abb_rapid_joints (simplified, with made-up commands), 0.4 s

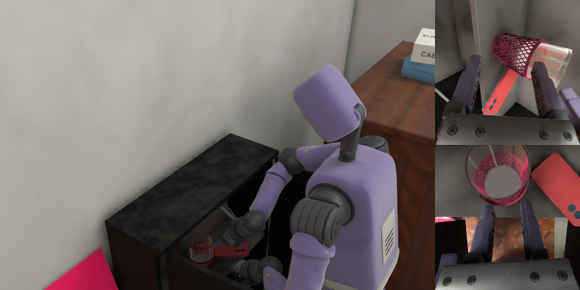R joints 82 5 -116 90 21 -73 -74, 424 44 616, 68 3 -73, 10 -99 5, 26. L joints 3 26 -43 108 -37 -59 -28, 347 119 563, 77 12 -62, 63 -9 77, 51. Torso joints 171. Camera -188 870 1584, 51 -69 -52, -80 -59 -1
T_ROB_R: MoveAbsJ [81.6,4.5,-115.9,89.8,21.4,-73.3,-74.1], v10, fine, tool0;
T_ROB_R: g_MoveTo 25.5;
T_ROB_L: MoveAbsJ [2.9,26.1,-43.5,108.2,-37.4,-59.1,-27.5], v10, fine, tool0;
T_ROB_L: g_MoveTo 50.7;
Set_torso [170.9];

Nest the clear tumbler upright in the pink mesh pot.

T_ROB_R: MoveAbsJ [77.3,6.4,-114.8,97.0,19.2,-91.5,-60.8], v150, fine, tool0;
